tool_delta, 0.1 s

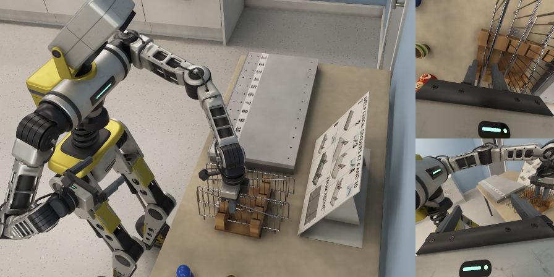R -369 973 874, 57 14 81, 81 8 -58, 110. L -19 1180 893, -2 100 -3, 29 3 96, 30. Base. Camera 1296, -6 70 71, 100 8 0

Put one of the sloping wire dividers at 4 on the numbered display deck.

L500500500501500499470 B500500500
